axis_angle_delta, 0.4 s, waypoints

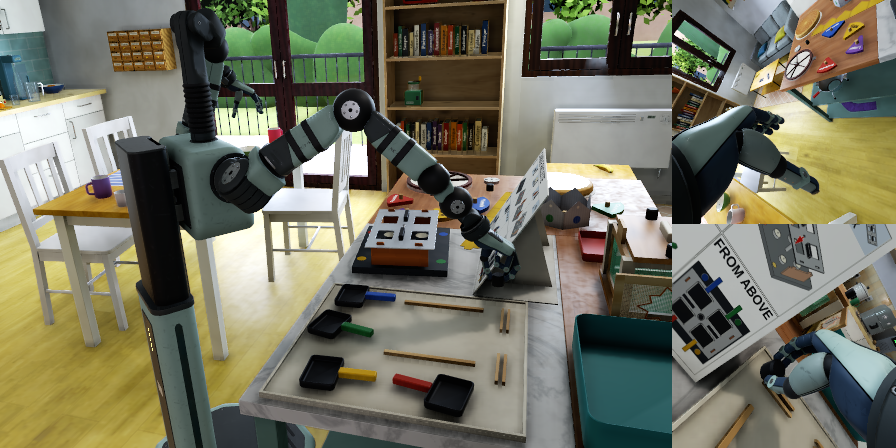R 505 -573 937, 0 0 -100, 76 -65 0, 21, tips 13 23 104, 20 56 105, 5 56 105, -8 35 48. L 346 422 1201, 0 0 -100, -100 0 0, 81, tips 13 10 103, 18 -89 104, 3 -89 105, -11 -90 102. Base. Camera -368 -1379 1518, 46 81 -36, 86 -51 -5

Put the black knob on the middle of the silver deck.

right position: 0.0 0.0 10.0; rotation: 0.37 0.03 0.93 0.6; gripper: 0.6; thumb: 0.1 1.6 -0.4; index: -0.1 -0.8 -0.2; middle: 0.0 -0.9 -0.3; ring: 0.0 0.0 0.0
left position: 0.0 0.0 0.0; rotation: -0.68 -0.73 -0.01 0.1
base: 0.0 0.0 0.0
